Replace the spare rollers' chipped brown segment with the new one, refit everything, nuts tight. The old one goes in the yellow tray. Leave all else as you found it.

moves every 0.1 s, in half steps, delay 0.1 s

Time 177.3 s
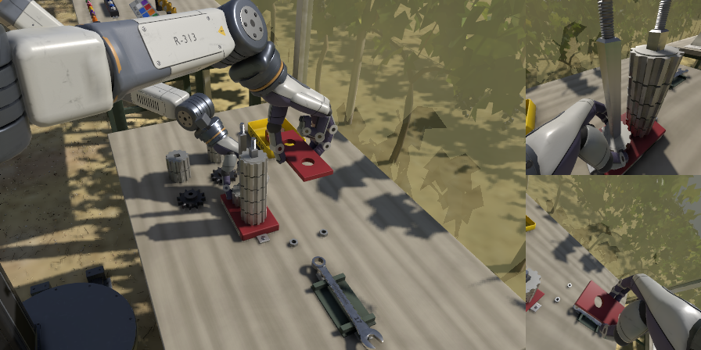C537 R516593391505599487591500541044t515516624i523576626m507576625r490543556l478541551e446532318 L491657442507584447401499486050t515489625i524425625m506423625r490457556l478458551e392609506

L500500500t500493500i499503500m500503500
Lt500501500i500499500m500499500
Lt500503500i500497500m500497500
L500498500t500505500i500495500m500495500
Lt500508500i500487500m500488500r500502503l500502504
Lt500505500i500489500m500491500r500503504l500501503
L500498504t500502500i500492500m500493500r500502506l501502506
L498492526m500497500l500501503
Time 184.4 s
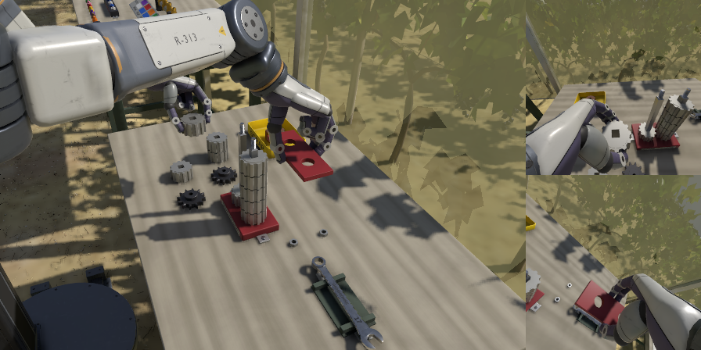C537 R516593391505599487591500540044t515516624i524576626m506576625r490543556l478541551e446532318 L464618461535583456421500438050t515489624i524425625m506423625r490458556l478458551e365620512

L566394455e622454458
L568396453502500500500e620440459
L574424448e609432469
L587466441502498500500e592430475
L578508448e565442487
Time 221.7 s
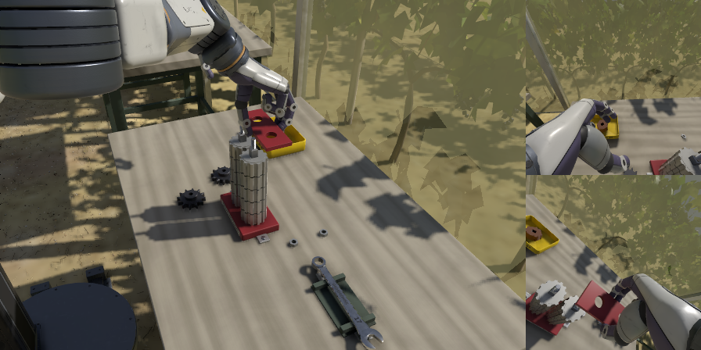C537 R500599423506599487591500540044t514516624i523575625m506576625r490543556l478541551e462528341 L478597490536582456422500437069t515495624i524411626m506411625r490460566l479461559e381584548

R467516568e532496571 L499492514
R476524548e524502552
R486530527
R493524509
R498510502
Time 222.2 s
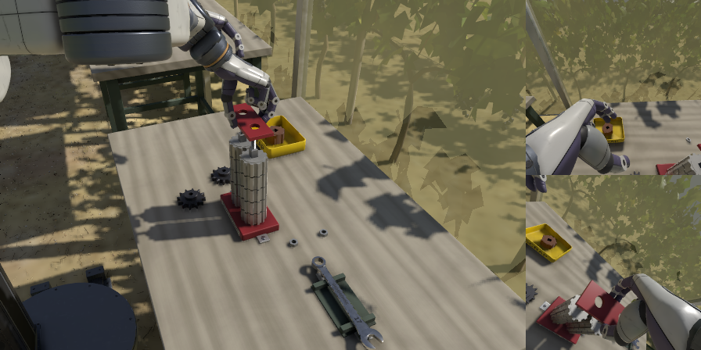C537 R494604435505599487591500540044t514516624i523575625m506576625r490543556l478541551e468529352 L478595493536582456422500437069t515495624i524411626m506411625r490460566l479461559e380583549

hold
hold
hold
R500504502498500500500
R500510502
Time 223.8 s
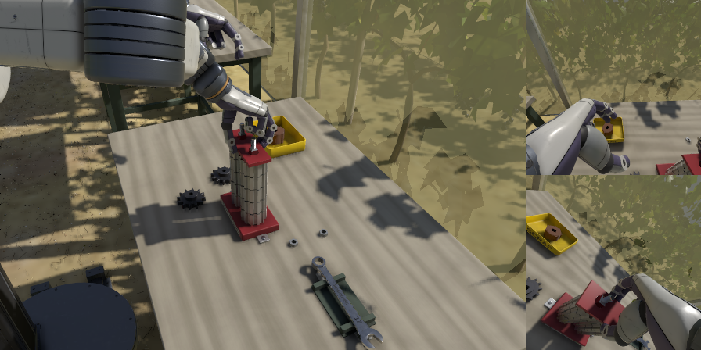C537 R494618435506599486591500540044t514516624i523575625m506576625r490543556l478541551e470536355 L478595493536582456422500437069t515495624i524411626m506411625r490460566l479461559e380583549

Rt501511499i499495500m500495499
R500500500t499500500i499500500m499500500
Rt499498500i500502500m500502500
Rt499496500i500504500m500504500
R500498500t500493500i500509500m500509500r500499502l500499501
R500494500m500508500r500500504l500499504
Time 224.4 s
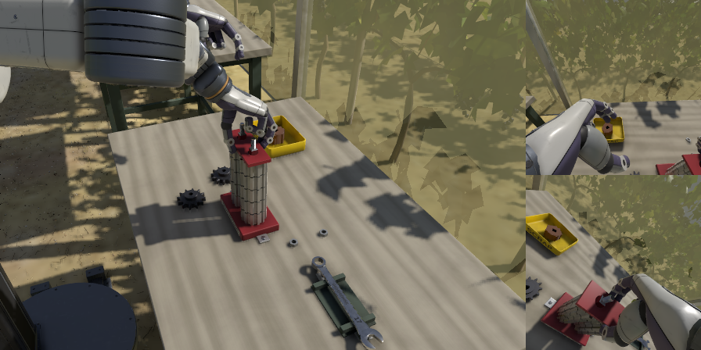C537 R494618435505599486591501540051t514513625i523579625m506579625r490543556l478541551e470536355 L478595493536582456422500437069t515495624i524411626m506411625r490460566l479461559e380584549

R500472500t501496500i500505500m500505500r500499504l500499503
R500450500t501499500l501499506
R500436500r500497504l501499504
R500442500r500498504l501499504e493466493
R500464500t500501500r500499504l500500502e496478500
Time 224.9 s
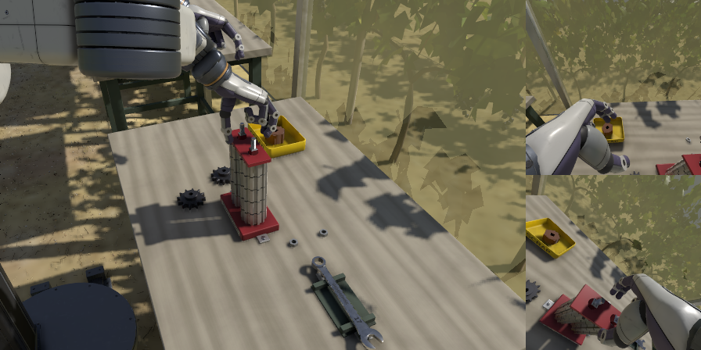C537 R494610435506599486591500540062t515508625i523585625m506585625r490541561l479539557e469532353 L478595493536582456422500437069t515495624i524411626m506411625r490460566l479461559e380583549

Rr500500502
R500498500r500500502l500500501
hold
hold
R500500500t500499500i500501500m500499500
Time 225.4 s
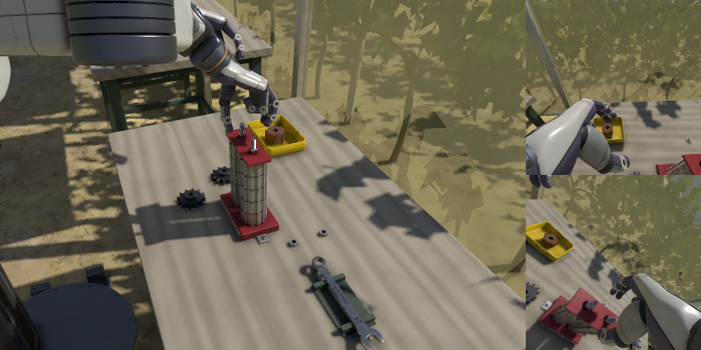C537 R494606435505599486591501540062t515508625i523585625m506585625r490540566l478539560e468529353 L478595493536582456422500437069t515495624i524411626m506411625r490460566l479461559e380583549

Rt500495500i499506501m500489498
Rt500488500i496513500m499467479
Rt500483499i494516499m500461461
Rt500484498i494513498m501473456
Ri495508498m501490470
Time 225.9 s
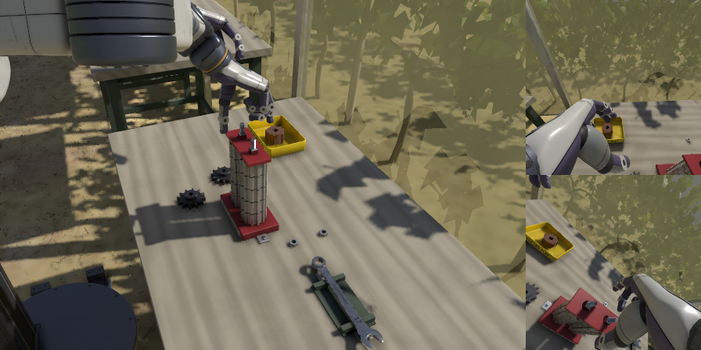C537 R494606435506599486591501540067t515492624i518603625m506545589r490540566l478539560e468529353 L478595493536582456422500437069t515495624i524411626m506411625r490460566l479461559e380583549

Rm501499488
Rm500499495
hold
R495500514500498502500t500517502i500489502 Le504508500
R483500537502494502500i500488502
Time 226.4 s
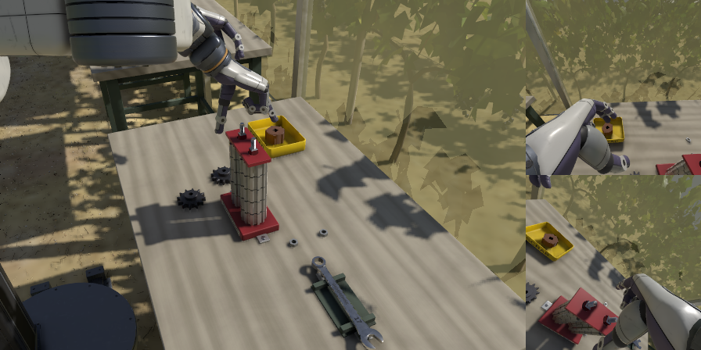C537 R494606435505599486591501540071t515488623i515606624m506543574r490540566l478539560e468529353 L478595493536582456422500437069t515495624i524411626m506411625r490460566l479461559e380583549

R469502566504488502500i500487501
R457504591506484502500t500501500i500497500
R452518602506482502500t500507500i500490501m500500498r500500498l501500498e521510584
R452540599508478503500t500501500i500499500m500501500r500501500l501500500e517518586
R461566581508478505500t500509500i500491500m500500499r500500499l500500499e515540567
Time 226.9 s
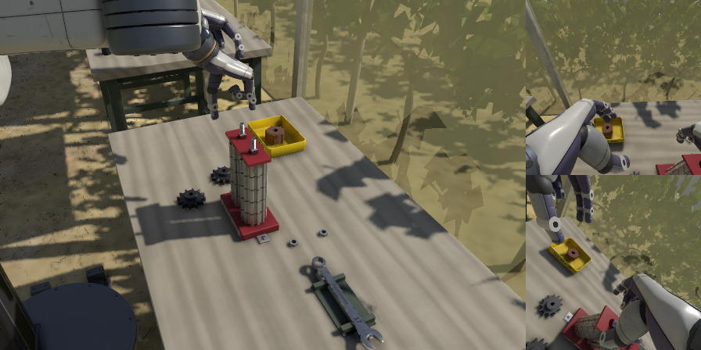C537 R485608455505599490586501551045t515506625i515589626m506543573r490540565l479539559e472531366 L478595493536582456422500437069t515495624i524411626m506411625r490460566l479461559e380584549

R471592560508478505500t500498499i500501499m500500501r500500501l500500501e510564551
R481608541508480505500t500504500i500496500l500500499e507572535
R486618529508480505500t500496500i500503500r500500501l500500501e502576522
R490616523508480505500i500502500e498574520
R488620521506480504500e494580522
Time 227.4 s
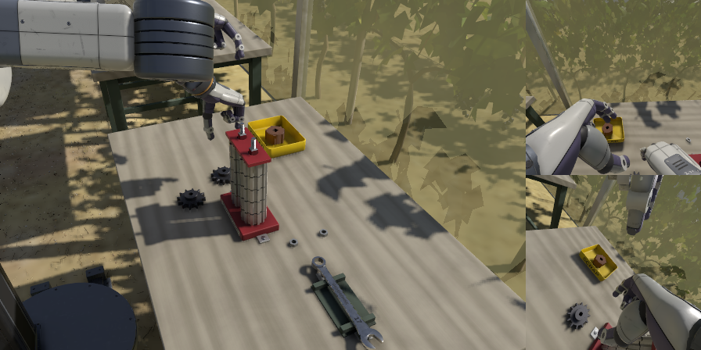C537 R478632468502600497575501566042t515508625i515586626m506543574r490540566l478539559e474545379 L478595493536582456422500437069t515495624i524411626m506411625r490460566l479461559e380584549

R491608517506484502500e491576517
R495588510e491562515
R498558502502496500500
R500526500
hold
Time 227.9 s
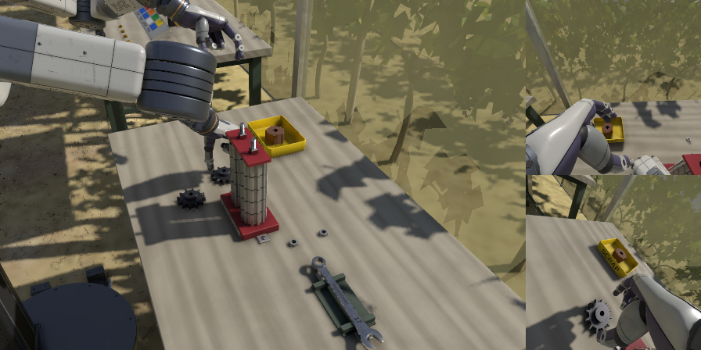C537 R477653471500600500568500573045t515505625i515588626m506543574r490540566l478539560e472561383 L478595493536582456422500437069t515495624i524411626m506411625r490460566l479461559e380584549

hold
hold
R502524500500502500500
R502548500
R500560500502502500500
R500550500
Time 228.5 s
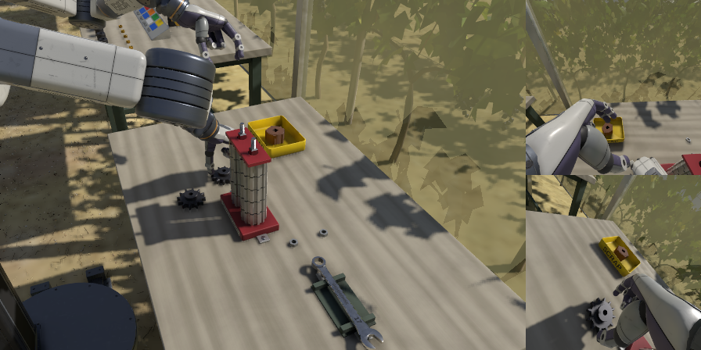C537 R477658471500600500569500572045t515505625i515588626m506543574r490540566l478539560e471564384 L478595493536582456422500437069t515495624i524411626m506411625r490460566l479461559e381584549

R500530500
R500512502
hold
Rt500503500i500496500l501500499
Rt501509500i501490500m500500497r500500497l501500497
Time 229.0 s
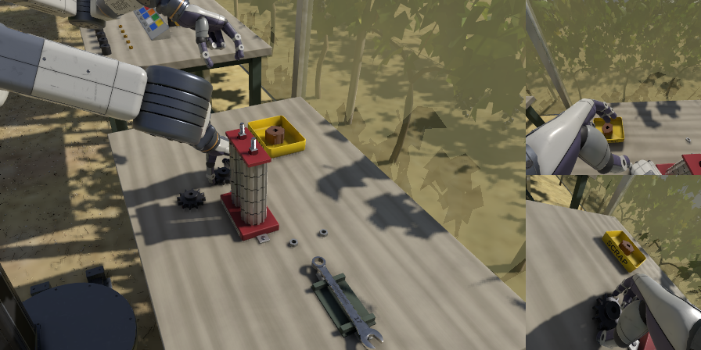C537 R477665471500600501569500572046t515505625i515588626m506543574r490540566l478539560e470570385 L478595493536582456422500437069t515495624i524411626m506411625r490460566l479461559e381584549

Rt501516499i501484499
Rt501516499i501484499m500500497r500500497
Rt501517498i501485498m500500497r500500497l501500497
Rt501517498i501485498m500500497
Rt501517498i501485498m500500497r500500497
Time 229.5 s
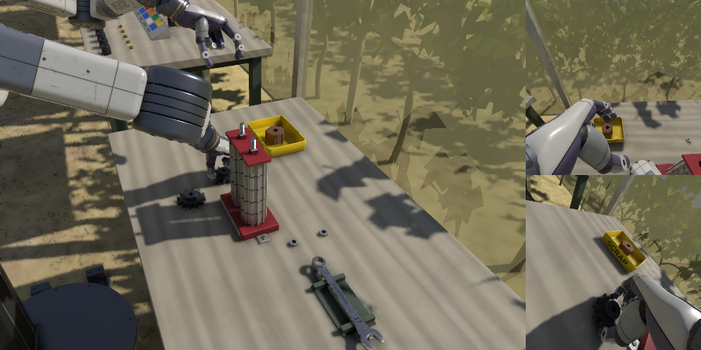C537 R477665471500600501569500572033t515513624i515578625m506544570r490540562l479539556e470570384 L478595493536582456422500437069t515495624i524411626m506411625r490460566l479461559e380584549

Rt501517498i502484498m500500497r500500497l500500498
Rt501518497i502483497m500500497l500500498
hold
R500488498m500500497r500501498l500501498e504486502
R500464498e510466499
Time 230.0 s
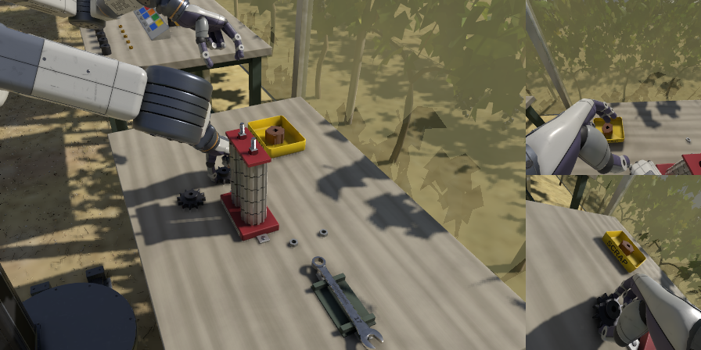C537 R477665471500600501569500572031t515514624i515578625m506544565r490540559l479539553e470569384 L478595493536582456422500437069t515495624i524411626m506411625r490460566l479461559e380584549

R502436500
R502420496m500501499r499501499l500501499
R503416492
R505418490
R505420490r500502499l500501500e508442479
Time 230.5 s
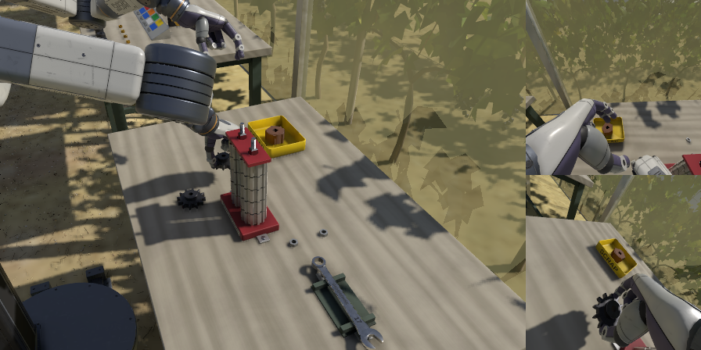C537 R477649470500600501569499572032t515514624i516578625m506544563r490541557l478541551e473557380 L478595493536582456422500437069t515495624i524411626m506411625r490460566l479461559e380584549

R507418491e506438480
R505418488e504440478
R505418488e502444478
R505420488e500442478 Le502504500
R505418490e498438480
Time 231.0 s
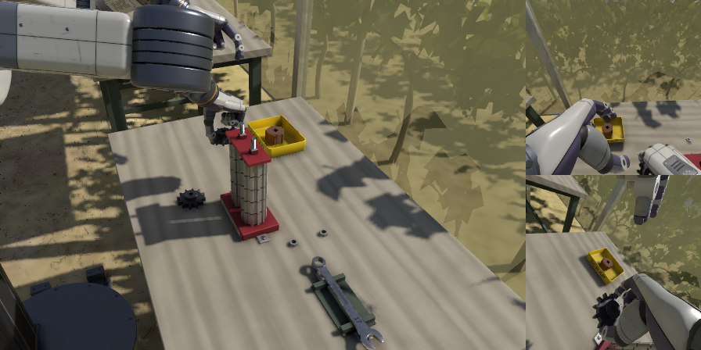C537 R479629467500600501569499572032t515514624i516578625m506545563r490543556l478542551e474543374 L478595493536582456422500437069t515495624i524411626m506411625r490460566l479461559e380584549

R505420488
R505418488
R505422484
R510422481
R514426473e483452461
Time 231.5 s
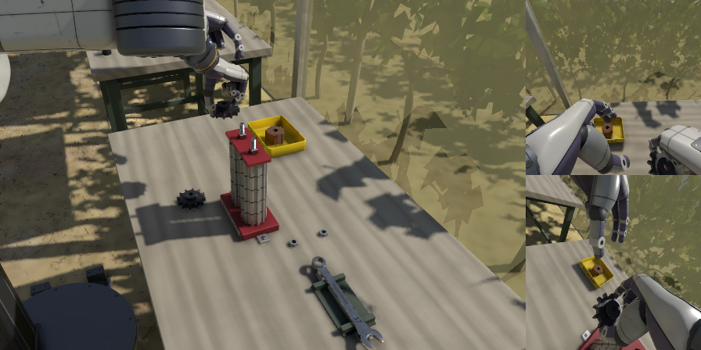C537 R480611464500600501569499572032t515514624i516578625m506545563r490543556l478542551e473532369 L478595493536582456422500437069t515495624i524411626m506411625r490460566l479461559e380583549

R519434461e480458452
R522446448e477470440
R527458438e475482432
R532474430e473492430
R534488428e473502430
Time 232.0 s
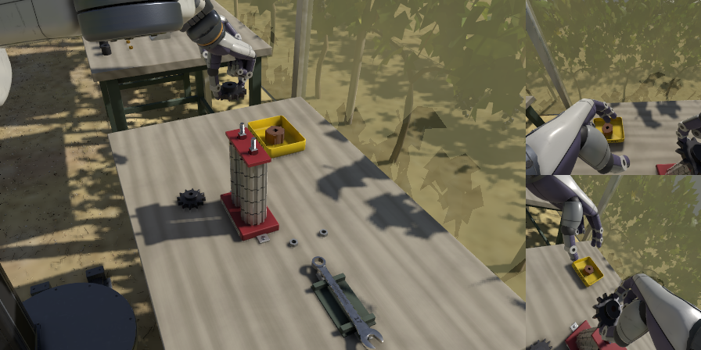C537 R485596454500600501569499572032t515514624i516578625m506545563r490543556l478542551e468524356 L478595493536582456422500437069t515495624i524411626m506411625r490460566l479461559e380584549

R534498426e473510436
R534504428e471514436
R534512428e471518439
R529522432e474522450
R525532444e479520460
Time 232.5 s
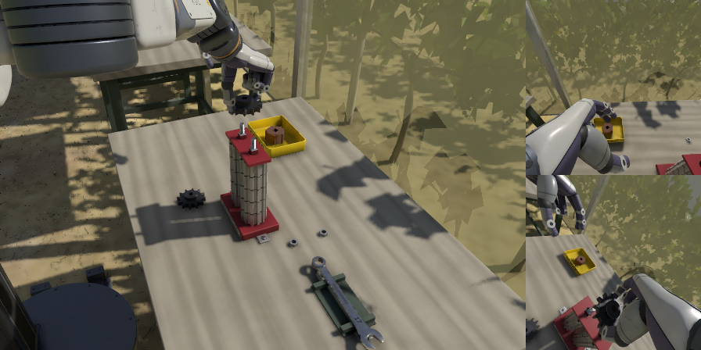C537 R494596434500600501569500572032t515514624i516578625m506545563r490543556l478542551e460527336 L478595493536582456422500437069t515495624i524411626m506411625r490460566l479461559e380584549

R515540465e490520477
R507534485e498514494
R502518496
hold
hold
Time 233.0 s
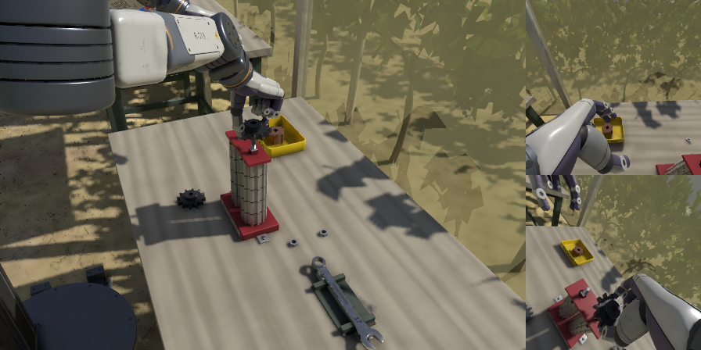C537 R497604428500600501569500572032t515514624i516578625m506545563r490543556l478542551e458530334 L478595493536582456422500437069t515495624i524411626m506411625r490460566l479461559e380584549

hold
R498502498500500498500
R498508498500502498500
R498520498
R500530500
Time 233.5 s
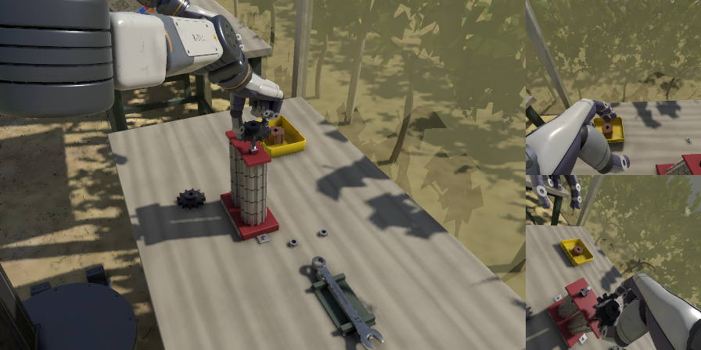C537 R497605428501600501570499572032t515514624i516578625m506545563r490543556l478542551e458531333 L478595493536582456422500437069t515495624i524411626m506411625r490460566l479461559e380584549

R500538500
R500538500
R498532500
R498524502
R500514500
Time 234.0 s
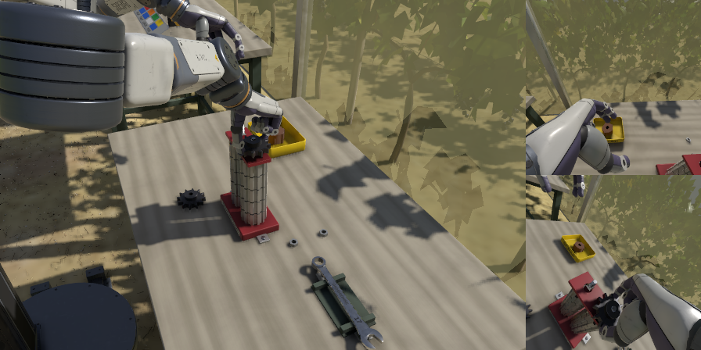C537 R497614428501600501570499571032t515514624i516578625m506545563r490543556l478542551e460535335 L478595493536582456422500437069t515495624i524411626m506411625r490460566l479461559e380584549

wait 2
R498500500
hold
Rt501515498i501485498r500500501
Rt500506500i500495500m500499505r500498503l500500502
R500498500t500495500i500506500m500501507r500498506l501497505
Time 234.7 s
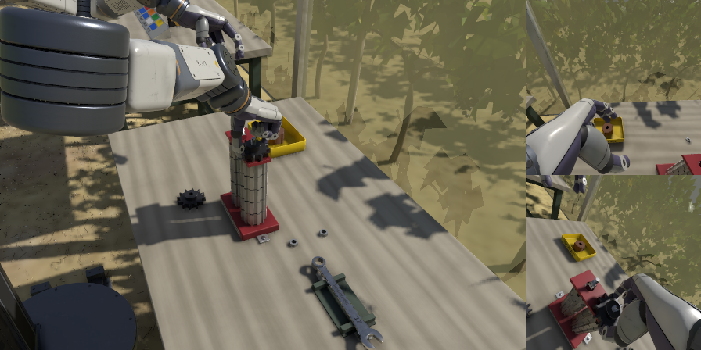C537 R497615428501600501570499571032t515514624i515578626m506544564r490542557l478542552e460536335 L478595493536582456422500437069t515495624i524411626m506411625r490460566l479461559e380584549

Rt500491500i500510500m500499510l501497507
Rt500491500i500511500
R500498500t500493500r500500502l500500504
R498482500t500498500i500502500r500500502l500500502
R494454500i500499500r500500502e491474491
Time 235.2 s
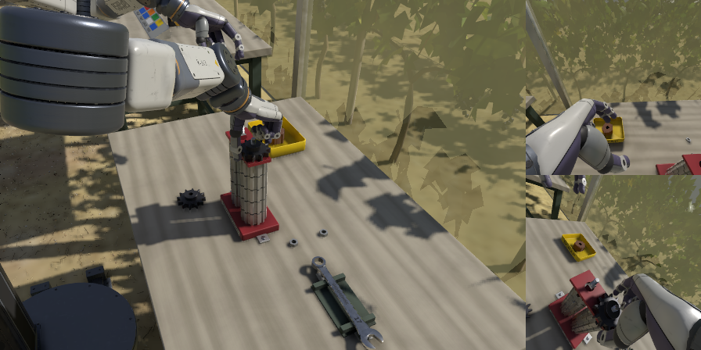C537 R497614428501600501570499571047t515504624i515590626m506543574r490541563l478539559e460535335 L478595493536582456422500437069t515495624i524411626m506411625r490460566l479461559e380584549

R468438499t500501500r500500502
R424442500r500500502
R387458503
R373470504500498500500
R381500513e504500504
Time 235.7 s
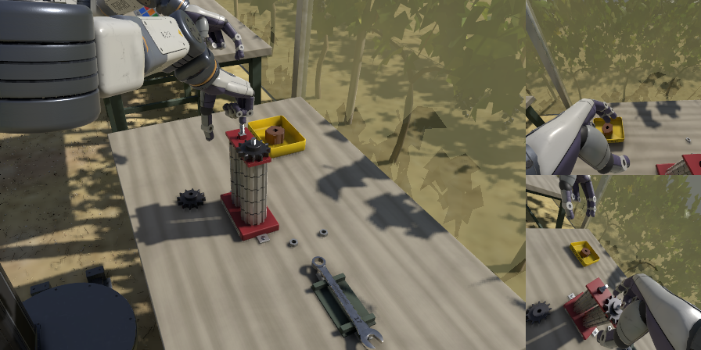C537 R481602428501600501570499571046t515505624i515589626m506543574r490541566l478539560e456532330 L478595493536582456422500437069t515495624i524411626m506411625r490460566l479461559e380585549

R400542526
R429584538498500502500
R458610545
R480620547e550570582
R488624545500498502500e538576579
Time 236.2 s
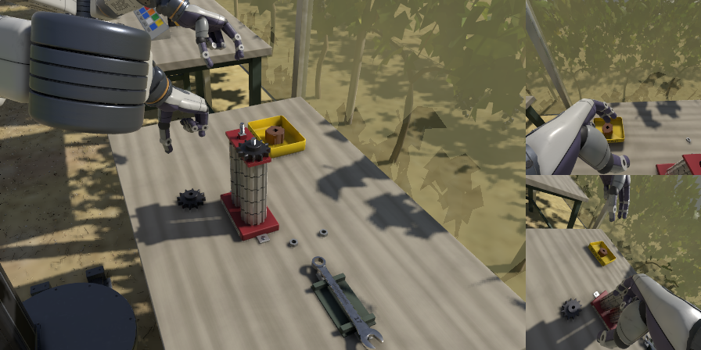C537 R462618435501600500570500572046t515505624i515588626m506543574r490541566l478539560e463538340 L478595493536582456422500437069t515495624i524411626m506411625r490460566l479461559e380584549

R488624545e528582574
R488624545e518588576
R491614537e509580563
R494594524e501566542
R499562510e496542522
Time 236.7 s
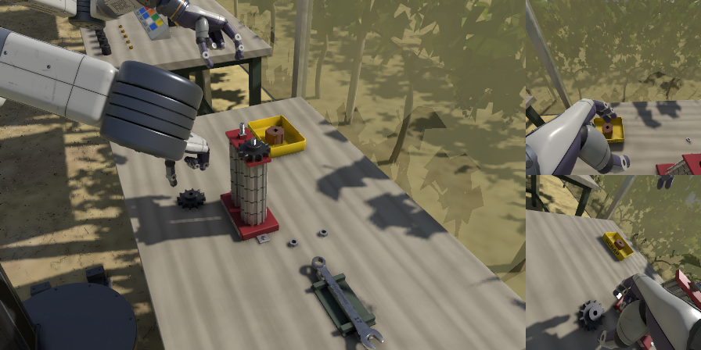C537 R459650446500600500569500573045t515505624i515588626m506543574r490541566l478539560e470561360 L478595493536582456422500437069t515495624i524411626m506411625r490460566l479461559e380584549

R500530502
hold
hold
hold
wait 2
R500524502
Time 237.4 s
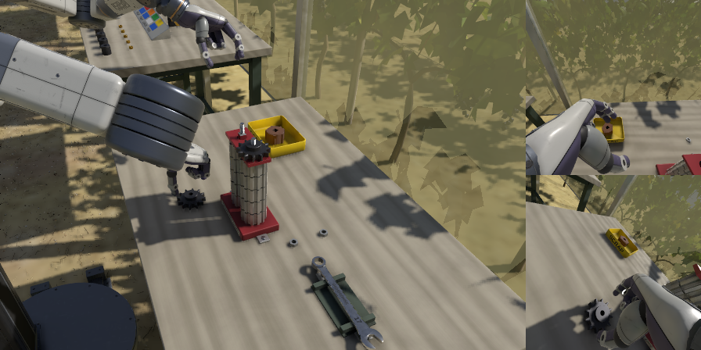C537 R459654447500600500569500572045t515505624i515588626m506543574r490541566l478539560e469564361 L478595493536582456422500437069t515495624i524411626m506411625r490460566l479461559e380584549

R500548504500498500500
R498558502
R500550500
R500530500
hold
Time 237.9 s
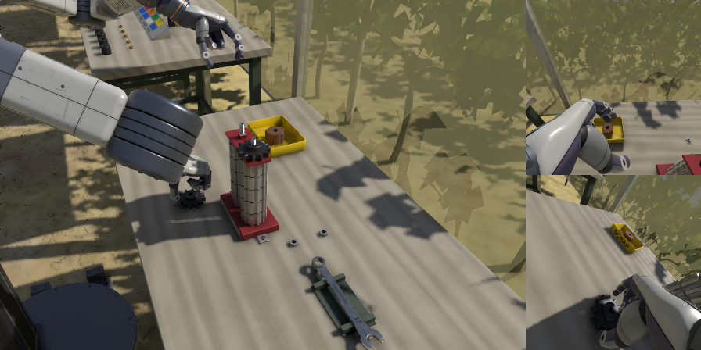C537 R459663447500600500568500573045t515505624i515588626m506543574r490541566l478539560e468570363 L478595493536582456422500437069t515495624i524411626m506411625r490460566l479461559e380584549

hold
Rt500504500i500496500
hold
Rt500504500
Rt500504500i500496500
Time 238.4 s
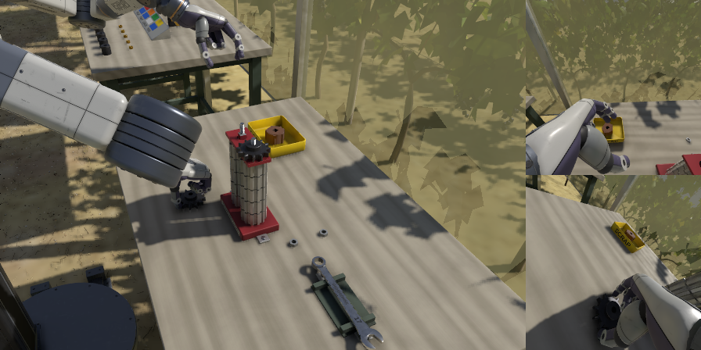C537 R459665447500600500568500573041t515509624i515586626m506543574r490541566l478539560e467571363 L478595493536582456422500437069t515495624i524411626m506411625r490460566l479461559e380584549

Rt500504500i500496500
R500502500i500496500
Rt500498500i500496500
Ri500495500
hold
Ri500495500
Ri500495500
hold
Rt500504500i501497500
Rt500510500i501491499m500500498r500500498l501501498
Rt501516499i502485498m500500497r500500497l501500497
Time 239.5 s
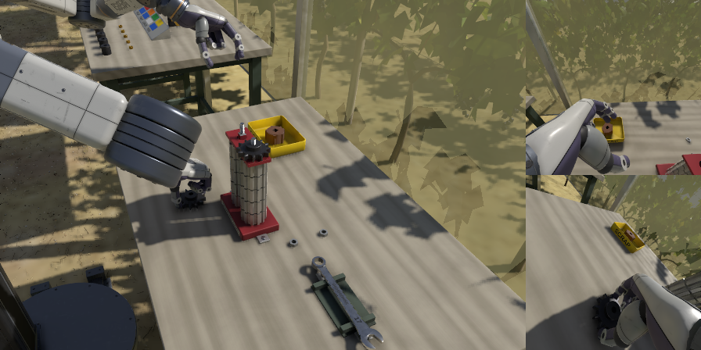C537 R459665447500600500568500573037t515509624i515580626m506543574r490541566l478539560e467571363 L478595493536582456422500437069t515495624i524411626m506411625r490460566l479461559e380584549

Rt501515499i502484498m500500497
Rt501517498i502483497m500500497r500500497l501500497
Rm500500497r500500497
Rt501517498i501483497m500500497l500500498
Rm500500497r500500497l500500498
hold
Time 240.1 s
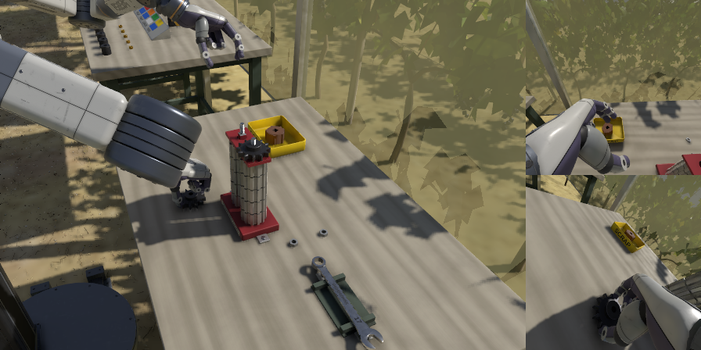C537 R459665447500600500568500573032t515513625i515577625m506543568r490541561l479539555e467571363 L478595493536582456422500437069t515495624i524411626m506411625r490460566l479461559e380584549

Ri502483497m500500497r500501497l500501498
R500488500e506486502
R500462500e508472495
R504436502t501517497m500501498r499501498l500501499e511458491
R506420500e511446483
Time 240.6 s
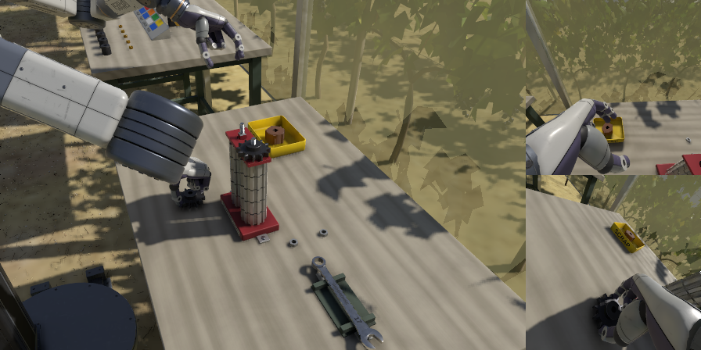C537 R459662447500600500568500573032t515513625i515577625m506543565r490541557l479540553e468569363 L478595493536582456422500437069t515495624i524411626m506411625r490460566l479461559e380584549

R506416498e509444483
R508416499e508442481
R510418499e505444484
R512418499e503442484
R510418499e501442484
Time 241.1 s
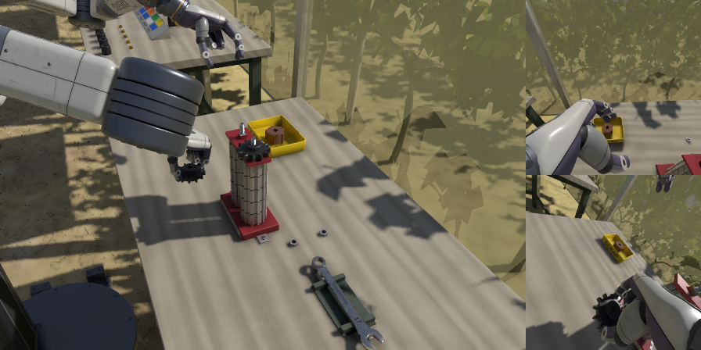C537 R461642447500600500568500573032t515513624i515577625m506544563r490542556l478541552e470556359 L478595493536582456422500437069t515495624i524411626m506411625r490460566l479461559e380584549

R510416499e499440484
R508418499e497446482
R510418499e495444484 Le498496502
R510420499e493442481
R510420499e491442483
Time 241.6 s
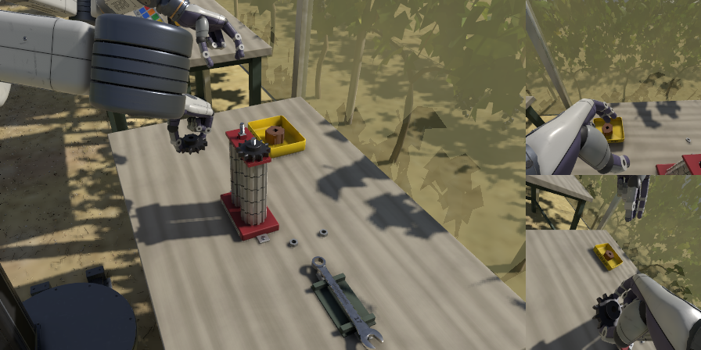C537 R463622446500600500568500573032t515513624i515577625m506544563r490542556l478541552e470542354 L478595493536582456422500437069t515495624i524411626m506411625r490460566l479461559e380584549

R514418497500502500500
R520420496
R531428494
R547440494
R563456491
